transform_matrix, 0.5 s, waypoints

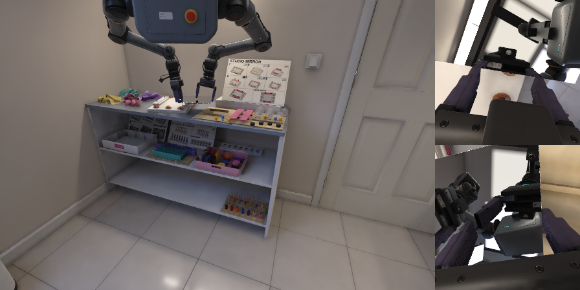R 318 -119 922, 3 19 -98, -17 -97 -19, 94. L 347 48 911, -3 -15 -99, -98 17 0, 76. Base. Camera -1040 -73 1239, 90 -9 -44, -9 -100 1
right matrix: 0.985 -0.168 0.031 0.318 -0.171 -0.967 0.190 -0.119 -0.002 -0.192 -0.981 0.922; gripper: 0.094
left matrix: -0.172 -0.985 -0.030 0.347 -0.974 0.175 -0.147 0.048 0.150 0.004 -0.989 0.911; gripper: 0.076
base: 0.000 0.000 0.000

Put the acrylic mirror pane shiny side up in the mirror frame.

right matrix: 0.986 -0.166 0.033 0.318 -0.169 -0.965 0.201 -0.115 -0.002 -0.203 -0.979 0.923
left matrix: -0.172 -0.985 -0.032 0.346 -0.972 0.175 -0.155 0.046 0.158 0.004 -0.987 0.912
base: 0.001 0.004 0.028
